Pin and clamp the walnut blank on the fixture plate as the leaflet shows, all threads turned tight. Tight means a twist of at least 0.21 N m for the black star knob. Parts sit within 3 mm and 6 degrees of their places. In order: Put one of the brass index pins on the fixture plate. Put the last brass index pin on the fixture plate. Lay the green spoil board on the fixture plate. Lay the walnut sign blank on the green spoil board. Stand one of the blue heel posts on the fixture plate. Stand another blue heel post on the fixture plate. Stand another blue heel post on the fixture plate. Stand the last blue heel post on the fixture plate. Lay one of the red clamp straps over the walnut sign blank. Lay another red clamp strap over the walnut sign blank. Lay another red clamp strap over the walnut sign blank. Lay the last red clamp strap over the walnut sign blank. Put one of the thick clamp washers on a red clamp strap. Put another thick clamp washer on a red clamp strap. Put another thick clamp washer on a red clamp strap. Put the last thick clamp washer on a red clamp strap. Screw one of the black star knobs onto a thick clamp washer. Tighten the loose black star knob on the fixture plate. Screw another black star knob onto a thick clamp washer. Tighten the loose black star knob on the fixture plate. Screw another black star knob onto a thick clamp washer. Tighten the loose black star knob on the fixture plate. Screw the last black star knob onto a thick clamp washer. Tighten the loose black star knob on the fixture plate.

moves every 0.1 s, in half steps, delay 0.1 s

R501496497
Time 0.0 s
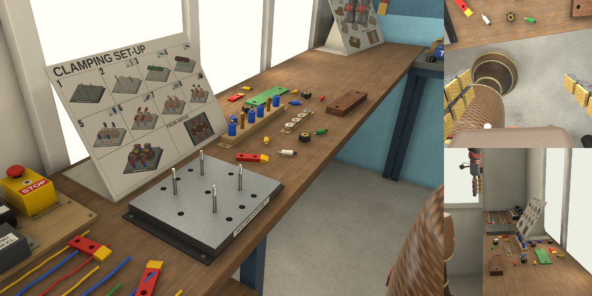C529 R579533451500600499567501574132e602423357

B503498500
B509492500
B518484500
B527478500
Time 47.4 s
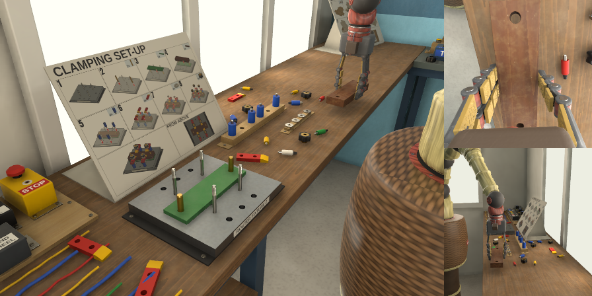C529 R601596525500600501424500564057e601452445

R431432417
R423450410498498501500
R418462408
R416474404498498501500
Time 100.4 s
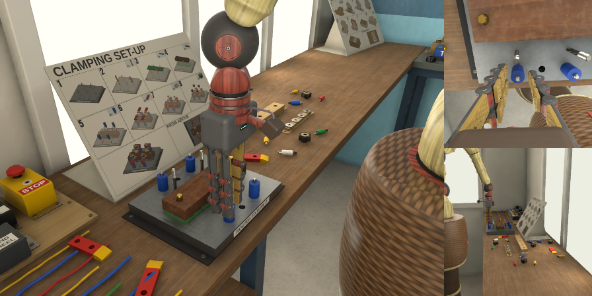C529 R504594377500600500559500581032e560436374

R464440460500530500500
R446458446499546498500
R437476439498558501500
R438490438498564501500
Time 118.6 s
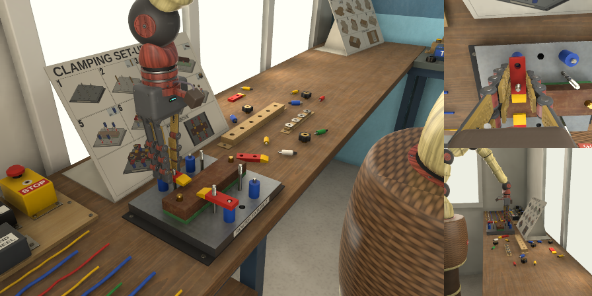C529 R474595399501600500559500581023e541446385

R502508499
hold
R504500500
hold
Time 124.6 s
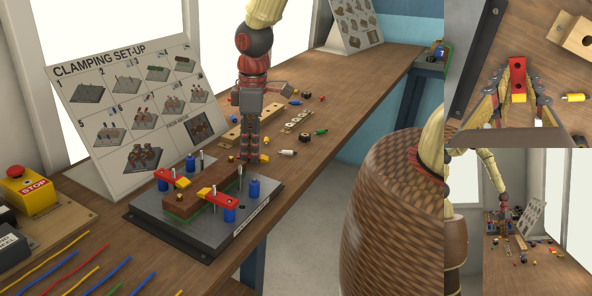C529 R517610441500600500512500599023e557447409

R501448497
R497422493500504500500
R485406487499508498500
R465404472499516498500
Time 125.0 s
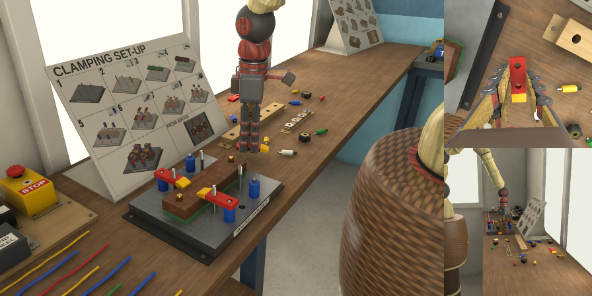C529 R516600441499600500514500599023e562442404

R445416457500524500500
R427444443498536501500
R416470433498544501500
R414490434498544501500
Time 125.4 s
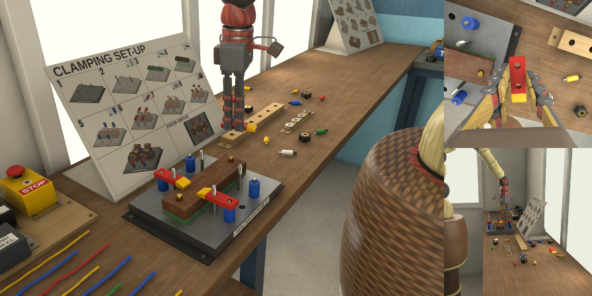C529 R506583432500600501531499595023e565435394

R421498439498538501500
R440508451496528502500
R462512465497518503500
R481510482499508503500
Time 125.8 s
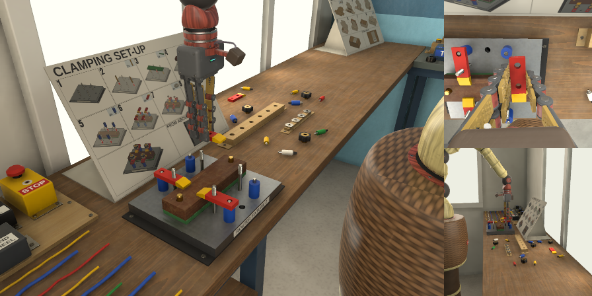C529 R488584418501600500557499582023e555438390

R495506494
hold
hold
hold
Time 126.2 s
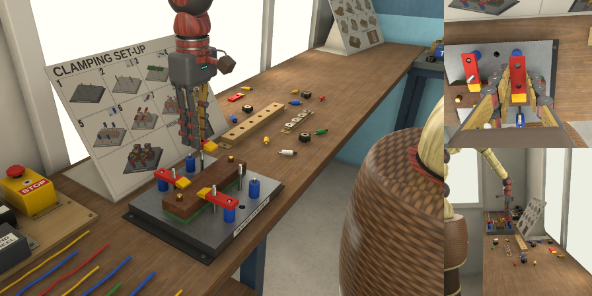C529 R487585417500600500559500581023e554439390

R502500499
R502504499
R500506500499500498500
R500508500
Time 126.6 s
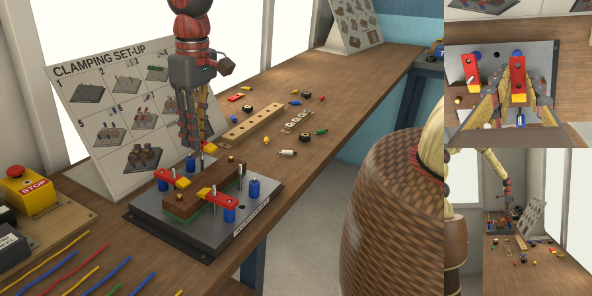C529 R486586417500600500559500581023e553439390

R502508499
R504508498
R504506500
R503508501
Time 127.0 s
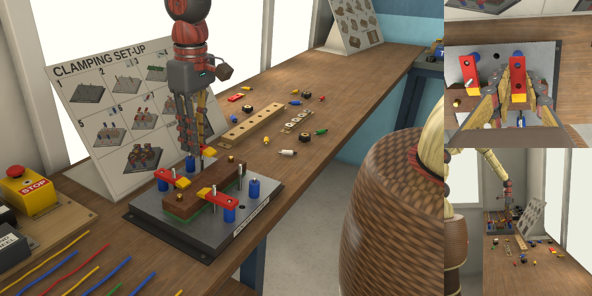C529 R486589416501600500559500581023e551441391

R503508501
R503508501
R502506499
R504506498
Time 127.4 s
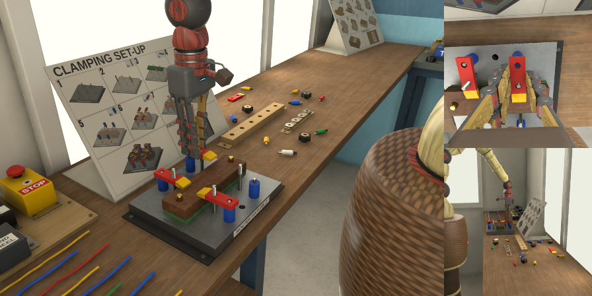C529 R486592417501600500559500581023e550442392

R504508498
R503508501
R503508501
R503508501
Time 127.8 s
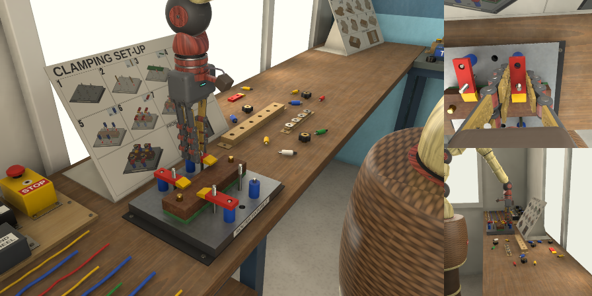C529 R486594417501600500559500581023e548443392

R504508500
R504506500
R502502499
hold
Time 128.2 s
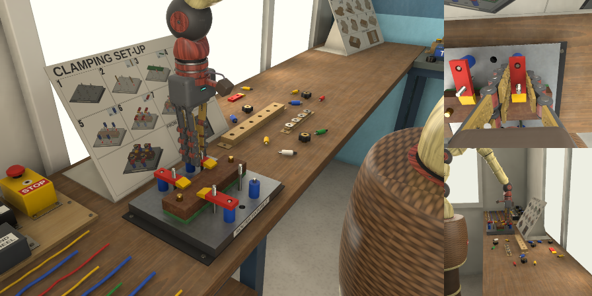C529 R486596417501600500559500581023e548444393

hold
hold
R503500501500498500511
hold
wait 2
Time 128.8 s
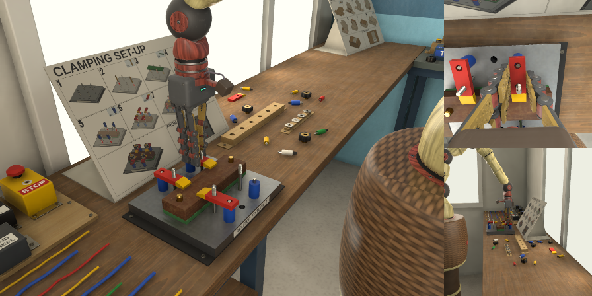C529 R486596417501600500558500581027e547444393

hold
R504494498
hold
hold
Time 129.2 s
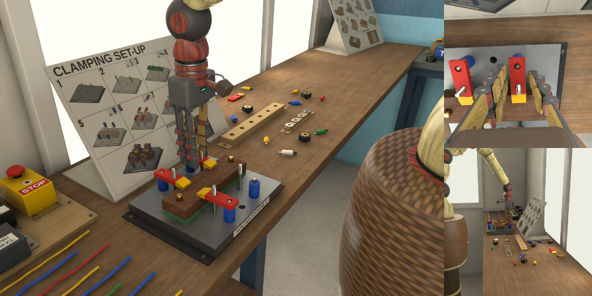C529 R486596417501600500558500581034e547444393

hold
R503492501
R503482501
R504464500
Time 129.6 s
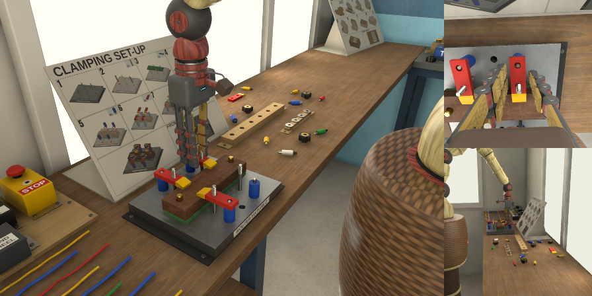C529 R486595416501600500558499581034e547444393

R506450504500500500506
R513448523500496500500
R522456547500488500500
R536474578500478500500
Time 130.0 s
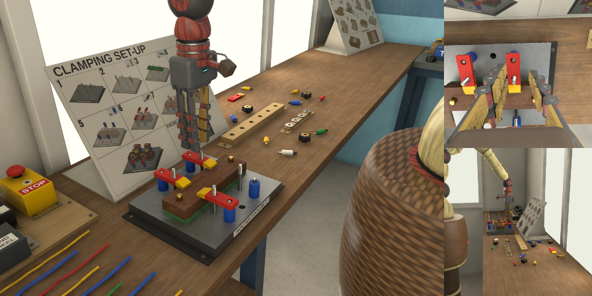C529 R488585421501600500555500584034e554439393

R545488603499472498500
R551496615499464498500
R552498622502458499500
R553496623503454501500
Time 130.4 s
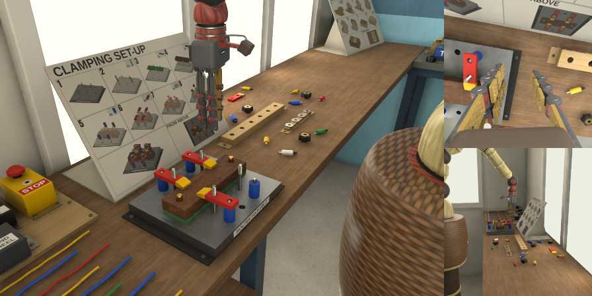C529 R497584445501600499532501595040e558440403

R553496623502450499500
R547496626502448499500
R542498628504448498500
R534498632504446500500
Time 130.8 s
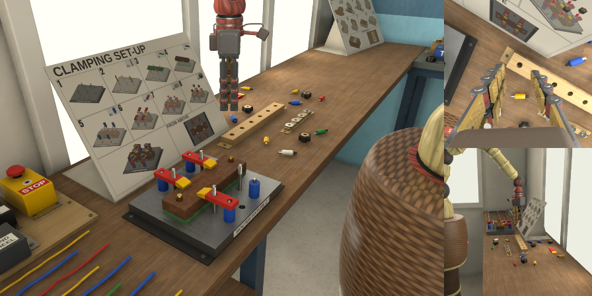C529 R506584472501600499495501600040e560444416

R528498632503446501500
R524498632502446499500
R518496635502448499500
R511498634503450501500
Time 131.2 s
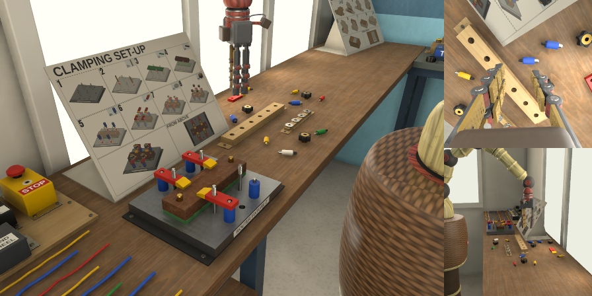C529 R511584500500600499457501590040e560452431

R507500634503452501500
R506506632504454500500
R505514630504458500500
R503532620503464501500
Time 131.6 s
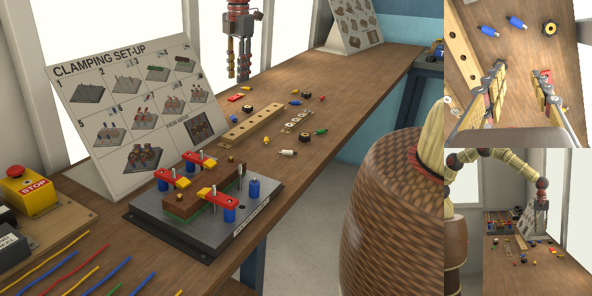C529 R512586528500600499430501571040e558466448

R501550603502472499500
R501562568503482501500
R499558536504490500500
R499538512
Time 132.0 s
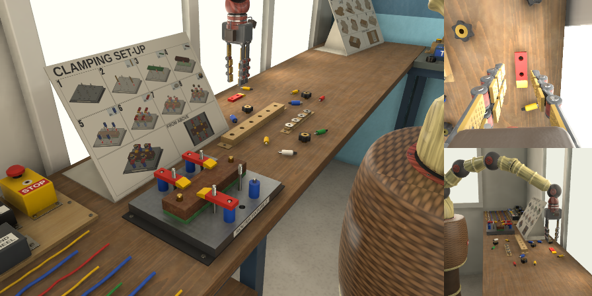C529 R512598545500600498420501560040e557484460

R497516499
R498504496
hold
hold
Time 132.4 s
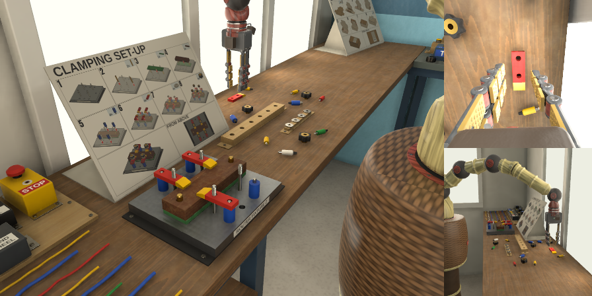C529 R512601545500600500420500560040e556485461

hold
hold
R497494495
R497494493
hold
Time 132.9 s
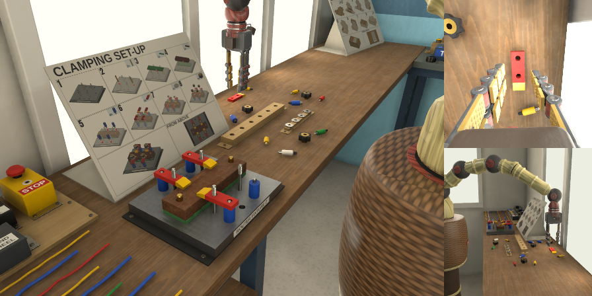C529 R511601545500600500420500560040e556485461

hold
hold
R501500497
R501506497
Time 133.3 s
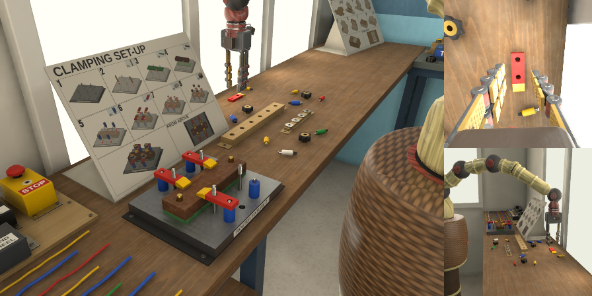C529 R511601545500600500420500560040e556485460

R501518497
R502528499
R501532497
R501528497
